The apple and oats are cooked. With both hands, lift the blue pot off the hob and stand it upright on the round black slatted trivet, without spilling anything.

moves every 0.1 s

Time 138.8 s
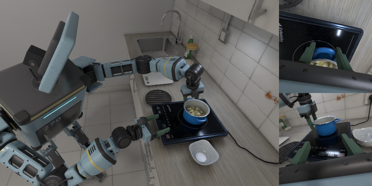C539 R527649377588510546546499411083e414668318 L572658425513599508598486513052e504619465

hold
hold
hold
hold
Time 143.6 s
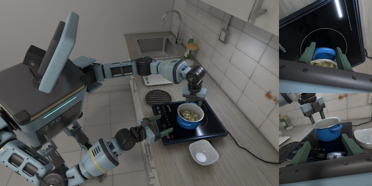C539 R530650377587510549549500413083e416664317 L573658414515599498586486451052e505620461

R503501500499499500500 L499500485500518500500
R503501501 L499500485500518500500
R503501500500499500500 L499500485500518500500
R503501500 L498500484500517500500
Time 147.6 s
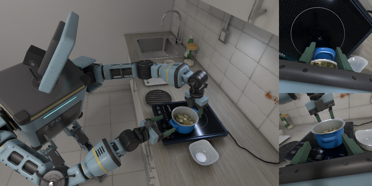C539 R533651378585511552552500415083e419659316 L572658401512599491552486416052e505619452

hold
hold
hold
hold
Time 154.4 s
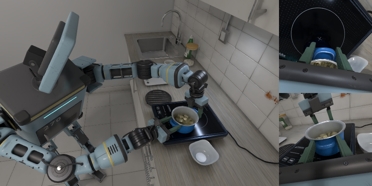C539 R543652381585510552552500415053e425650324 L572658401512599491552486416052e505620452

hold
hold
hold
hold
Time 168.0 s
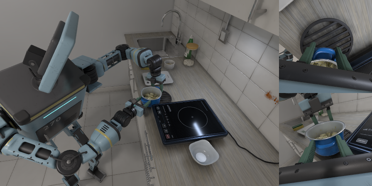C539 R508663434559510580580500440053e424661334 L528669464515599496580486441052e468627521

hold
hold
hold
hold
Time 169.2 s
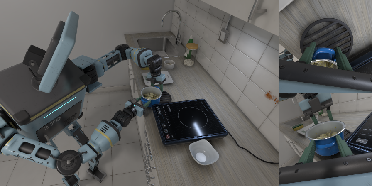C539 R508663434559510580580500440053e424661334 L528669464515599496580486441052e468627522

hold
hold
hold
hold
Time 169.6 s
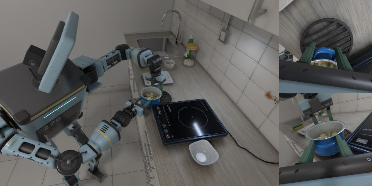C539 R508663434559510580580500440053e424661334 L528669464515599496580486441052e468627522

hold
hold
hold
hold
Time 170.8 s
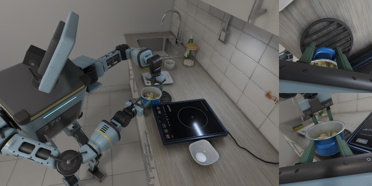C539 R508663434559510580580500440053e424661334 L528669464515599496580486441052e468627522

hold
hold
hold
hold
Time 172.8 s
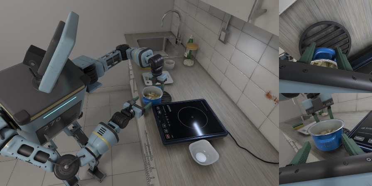C539 R505663431560511580580500440082e422664331 L530669465515599496578486440052e468627521

R484495481e490507478 L516499507500503500500
R482493479e488507475 L518499508500503500500
R482492479e488507477 L519499508500503500500
R483492482e488507481 L518499508500503500500
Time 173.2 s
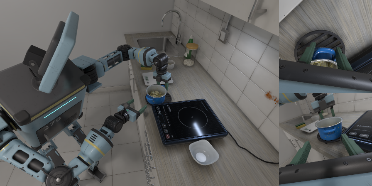C539 R497660422560511580580500440082e417667322 L538669469514599495575486436052e471627519

R485491486e490505485 L515499507500503500500
R488492489e493503488 L511500505500502500500
R492495493e495501492 L507500503
Re498500497 L503499502501501500500
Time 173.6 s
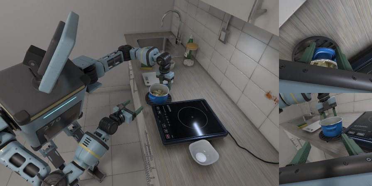C539 R493657418559511580580500440082e413669317 L542669471514599495573486434052e473626518

hold
hold
R500500500
hold
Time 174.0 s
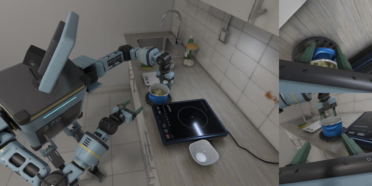C539 R493657418559511580580500440082e413669317 L542669471514599495573486433052e473626518

hold
hold
hold
hold
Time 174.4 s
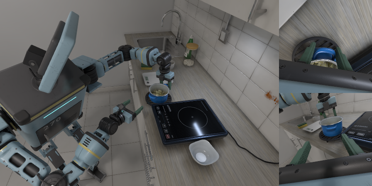C539 R493657418559511580580500440082e413669317 L542669471514599495573486433052e473626518

hold
hold
hold
hold
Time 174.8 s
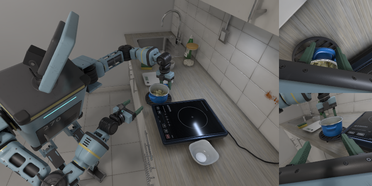C539 R493657418559511580580500440082e413669317 L542669471514599495573486433052e473626518

hold
hold
hold
hold
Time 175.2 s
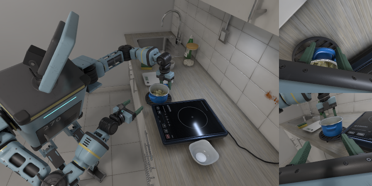C539 R493657418559511580580500440082e413669317 L542669471514599495573486433052e473626518

hold
hold
hold
hold
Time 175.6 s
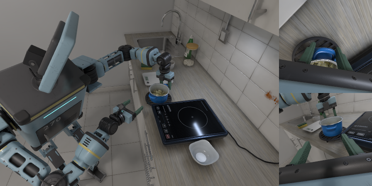C539 R493657418559511580580500440082e413669317 L542669471514599495573486433052e473626518

hold
hold
hold
hold
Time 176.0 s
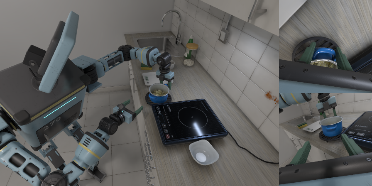C539 R493657418559511580580500440082e413669317 L542669471514599495573486433052e473626518

hold
hold
hold
hold
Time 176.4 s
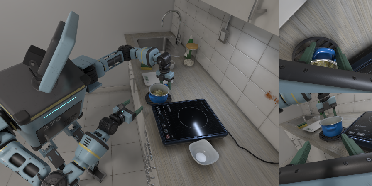C539 R493657418559511580580500440082e413669317 L542669471514599495573486433052e473626518

hold
hold
hold
hold
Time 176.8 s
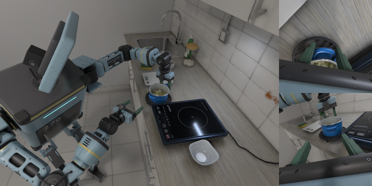C539 R493657418559511580580500440082e413669317 L542669471514599495573486433052e473626518

hold
hold
hold
hold
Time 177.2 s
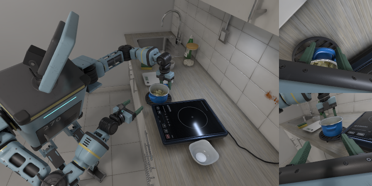C539 R493657418559511580580500440082e413669317 L542669471514599495573486433052e473626518

hold
hold
hold
hold
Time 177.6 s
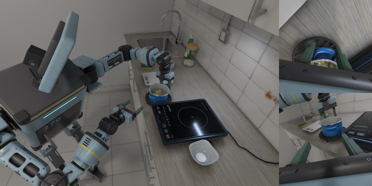C539 R493657418559511580580500440082e413669317 L542669471514599495573486433052e473626518

hold
hold
hold
hold
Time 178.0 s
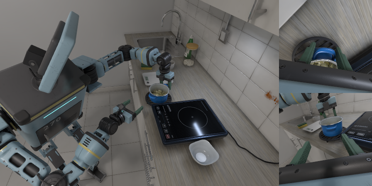C539 R493657418559511580580500440082e413669317 L542669471514599495573486433052e473626518

L500500500500500500531
hold
hold
hold
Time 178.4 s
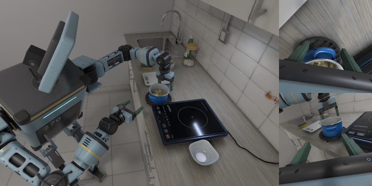C539 R493657418559511580580500440082e413669317 L542669471514599495573486433083e473626518

L500498500
L499493500
L498486501
L496478502
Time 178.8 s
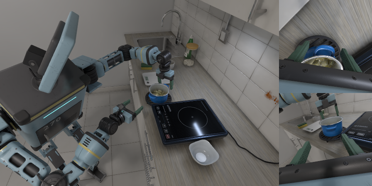C539 R493657418559511580580500440082e413669317 L542664471514599495573486433083e473626518

L494473504499500499500
L492470507497500496500
L491469509495500493500e485503512
L489470511494500492500e482505513
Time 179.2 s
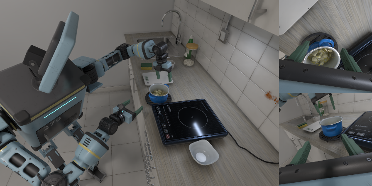C539 R493657418559511580580500440082e413669317 L538652474522597490572477434083e469626521

L489473511494500492500e482507512
L491479509495500493500
L493486507496500495500
L497493504
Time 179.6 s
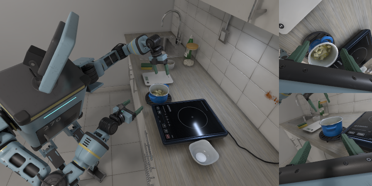C539 R493657418559511580580500440082e413669317 L534643478531594483569466436083e462628525

hold
hold
hold
hold
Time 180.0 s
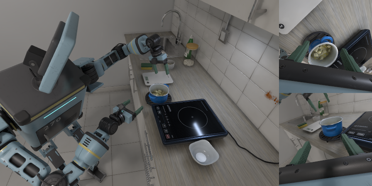C539 R493657418559511580580500440082e413669317 L534643478530594483569466436083e462629525

hold
L500500500
hold
hold
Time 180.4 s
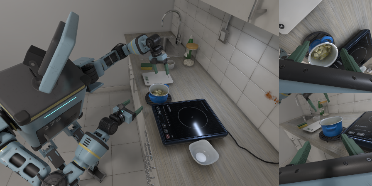C539 R493657418559511580580500440082e413669317 L534643478530594483569466436083e462628525

hold
hold
hold
hold
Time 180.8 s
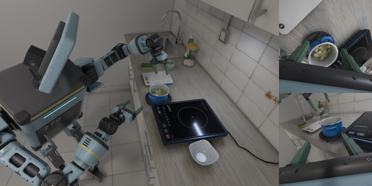C539 R493657418559511580580500440082e413669317 L534643478530594483569466436083e462628525

hold
hold
hold
hold
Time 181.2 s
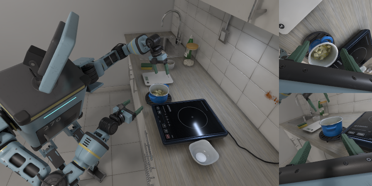C539 R493657418559511580580500440082e413669317 L534643478530594483569466436083e462628525

hold
hold
hold
hold
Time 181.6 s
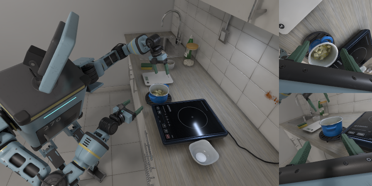C539 R493657418559511580580500440082e413669317 L534643478530594483569466436083e462628525

hold
hold
hold
hold
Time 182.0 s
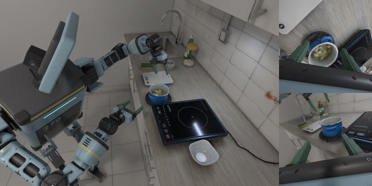C539 R493657418559511580580500440082e413669317 L534643478530594483569466436083e462628525

done
